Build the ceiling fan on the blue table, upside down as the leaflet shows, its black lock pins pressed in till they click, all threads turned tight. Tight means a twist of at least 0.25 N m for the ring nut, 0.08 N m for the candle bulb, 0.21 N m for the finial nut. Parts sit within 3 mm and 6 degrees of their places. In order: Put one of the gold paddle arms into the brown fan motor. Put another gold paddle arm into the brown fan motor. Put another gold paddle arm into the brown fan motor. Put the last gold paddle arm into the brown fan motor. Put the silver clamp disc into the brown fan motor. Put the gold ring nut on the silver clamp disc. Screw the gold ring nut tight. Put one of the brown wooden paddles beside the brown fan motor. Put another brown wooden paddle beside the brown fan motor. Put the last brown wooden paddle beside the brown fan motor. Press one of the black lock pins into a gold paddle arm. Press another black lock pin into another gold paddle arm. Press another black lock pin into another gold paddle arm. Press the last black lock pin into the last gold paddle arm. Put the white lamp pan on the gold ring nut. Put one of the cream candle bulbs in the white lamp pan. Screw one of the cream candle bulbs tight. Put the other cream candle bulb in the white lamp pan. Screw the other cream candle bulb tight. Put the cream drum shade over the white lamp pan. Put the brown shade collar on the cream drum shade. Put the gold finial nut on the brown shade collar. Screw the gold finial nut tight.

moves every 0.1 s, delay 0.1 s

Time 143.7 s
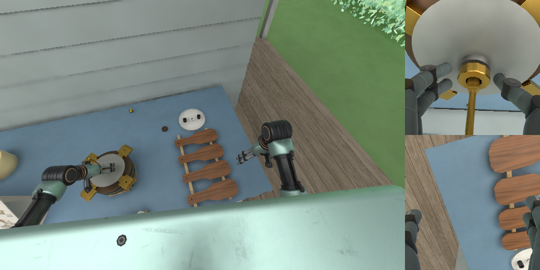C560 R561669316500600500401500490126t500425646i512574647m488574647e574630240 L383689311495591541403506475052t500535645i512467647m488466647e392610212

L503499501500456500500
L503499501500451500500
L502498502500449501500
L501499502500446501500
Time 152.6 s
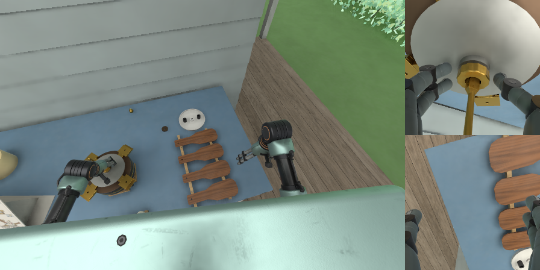C560 R561669316500600500401500490126t500425646i512574647m488574647e574630240 L383689312471591528443507418052t500535645i512466646m488466647e406621218

L501499503500445501500
L501499503500445500500
L500499502500446500500
L499499502500446500500
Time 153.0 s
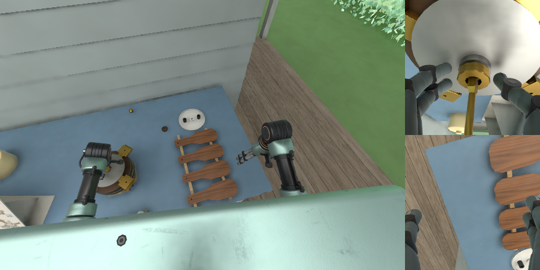C561 R561669316500600500401500490126t500425646i512574647m488574647e574630240 L383689312459591498521507402052t500535645i512466646m488466647e417627235

L498499501500445500500
L498499501500446500500
L498499501500446500500
L497498500500447500500
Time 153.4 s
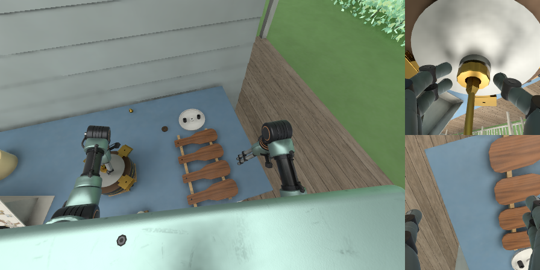C561 R561669316500600500401500490126t500425646i512574647m488574647e574630240 L382689313474591468586506449052t500535645i512466646m488466647e415623255

L496498499500446500500
L497499499500446500500
L497499498501446500500
L497499497501447501500
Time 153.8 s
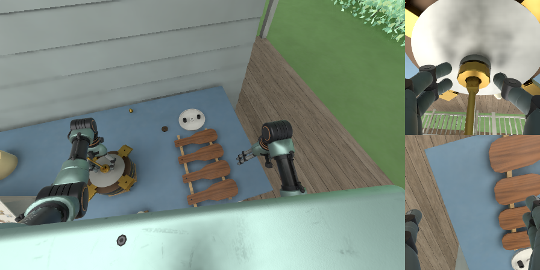C561 R561669316500600500401500490126t500425646i512574647m488574647e575630239 L382689312506591459596506527052t500535645i512466646m488466647e407615264

L497498496500446500500
L498498496500445500500
L499499496501446500500
L500499496501445500500
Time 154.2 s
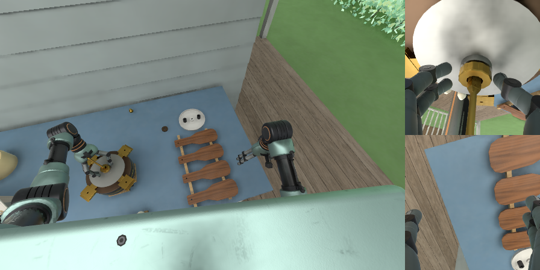C561 R561669316500600500401500490126t500425646i512574647m488574647e575630239 L381689311533591476546507589052t500535645i512466646m488466647e398612258

L500499496501446500500
L501499496500454500500
L502498497500475499500
hold
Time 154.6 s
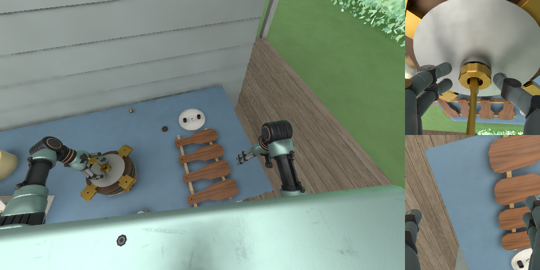C560 R561669316500600500401500490126t500425646i512574647m488574647e575630240 L382689311541591500485507599052t500535645i512466646m488466647e392612243

hold
hold
hold
L501499499
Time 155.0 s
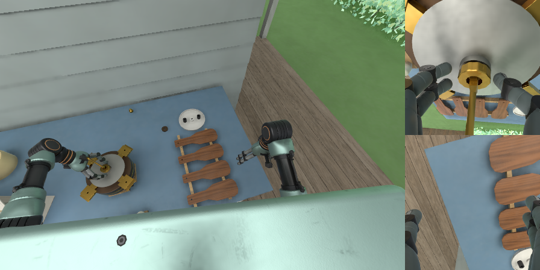C561 R561669316500600500401500490126t500425646i512574647m488574647e574630240 L382689311541591500484507599052t500535645i512466646m488466647e391612242

hold
hold
hold
Lt500498500i500502500m500503500
L501499500500501501500t500489500i500511500m500511500
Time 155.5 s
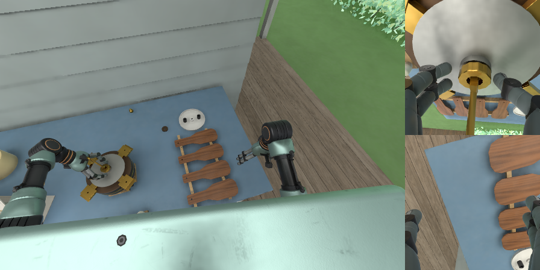C560 R561669316500600500401500490126t500425646i512574647m488574647e575630240 L382689311541591500485506599052t500535645i512466646m488466647e391612243

Lt500496499i500503499m500504499
L501499499500501500500t500485496i500512498m500512497
L501499498500501500500t500475491i500518495m500519494
L501499499500505500500t500468486i500523492m500523492
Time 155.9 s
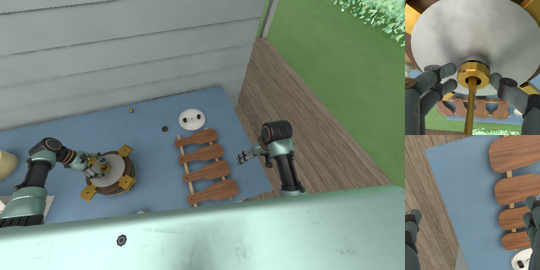C561 R561669316500600500401500490126t500425646i512574647m488574647e575630240 L382689312541591500486506599035t500528644i512476645m488475646e392612243

L501499499500524500500i500520493m500522492
L501499500500543500500t500469487i500521493m500524492
L501499501500552500500m500523492
L502499501500554501500t500470487i500520493
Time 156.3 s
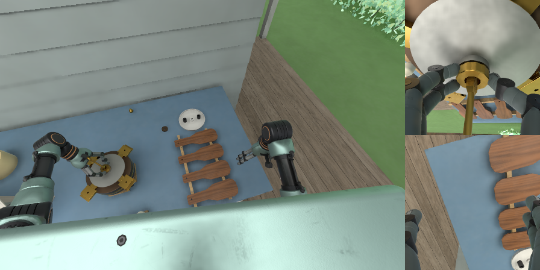C561 R561669316500600500401500490126t500425646i512574647m488574647e575630240 L382689312537591483530506595033t500526644i512477645m488477646e397612257

L502499501500554501500t500470488m500522493
L502499500500555500500t500471489i500519494
L502499500500555500500t500472489m500521493
L503499500500555500500i500518494
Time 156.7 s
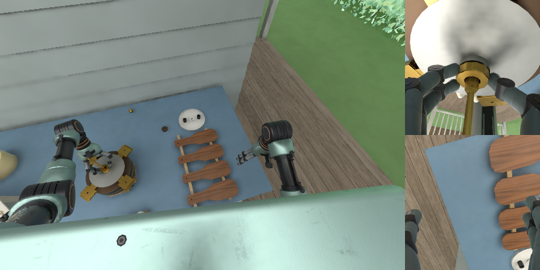C561 R561669316500600500401500490126t500425646i512574647m488574647e574630239 L382689312513591461590506544033t500526645i512477645m488476646e406614265

L503499500500555500500t500473489m500520493
L503499499500554500500t500474490i500517494m500519493
L503499499500553500500t500475491i500516495m500519494
L502499498500554500500
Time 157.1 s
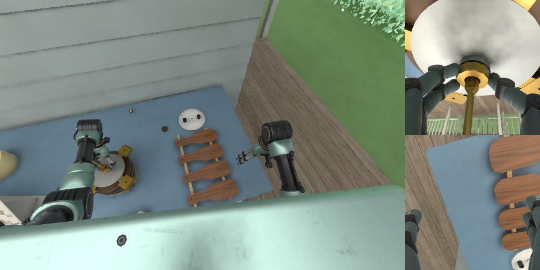C561 R561669316500600500401500490126t500425646i512574647m488574647e574630240 L382689313480591464593507464033t500526645i512477645m488476646e415622256

L502499498500555500500m500518494
L502499498500552500500
L502499499500538500500
L501499499500525500500t500476491i500515495
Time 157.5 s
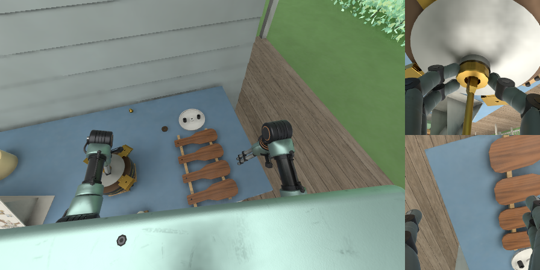C560 R561669316500600500401500490126t500425646i512574647m488574647e574630240 L383689313460591489541507409033t500526645i512477646m488476646e418627240

L501499500500519500500t500477491m500517494
L501499500500518500500t500477492
L501499500500518500500i500514496m500517495
L501499499500520499500
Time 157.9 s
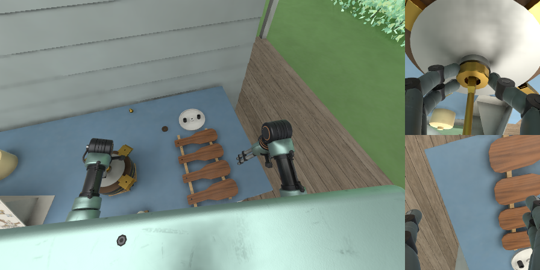C560 R561669316500600500401500490126t500425646i512574647m488574647e574630240 L383689313458591501512507401033t500527645i512477646m488476646e417627233

L501499499500532499500
L500500498500547500500
L500500497500554500500t500478492i500513496m500515495
L500499497500553499500
